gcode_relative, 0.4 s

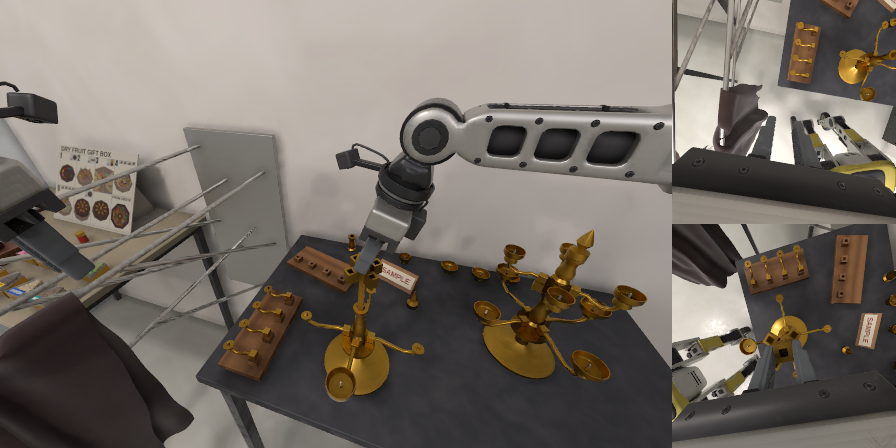R 442 -36 292, 9 29 -95, 95 -30 0, 24. L 335 300 371, 19 -7 -98, -34 -94 0, 24. Base. Head 1 33. Camera 129 2 558, 84 2 -54, 2 -100 0

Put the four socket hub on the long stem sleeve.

T1 G91 G1 X0.1 Y0.2 Z-49.0 A0.0 B0.0 C0.0 S0.0
